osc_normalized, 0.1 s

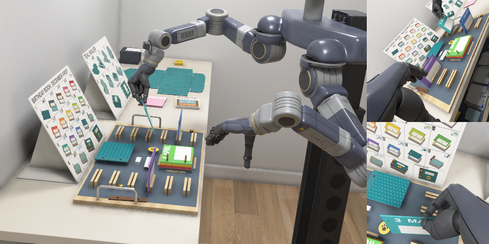R 529 -247 165, -18 51 -84, 86 -33 -39, 0, tips 14 40 123, 17 51 125, 7 44 67, -10 40 59, -21 40 53. L 374 327 206, 14 -21 -97, -54 80 -26, 96, tips 15 12 123, 21 -106 124, 4 -106 125, -13 -107 122, -28 -104 102. Base. Camera 835 1600 763, -23 -91 -34, -97 22 7

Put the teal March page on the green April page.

[-0.021, 0.069, 0.030, 0.012, 0.117, -0.021, 1.00, 0.000, 0.000, 0.000, 0.000, 0.000, 0.000, 0.000, 0.000, 0.000, 0.000, 0.000, 0.000, 0.000, 0.000, 0.000, 0.000, 0.000, 0.000, 0.000, 0.000, 0.000, -1.00, 0.000, 0.000, 0.000, 0.000, 0.000, 0.000, 0.000, 0.000, 0.000, 0.000, 0.000, 0.000, 0.000, 0.000, 0.000, 0.000, 0.000, 0.000]
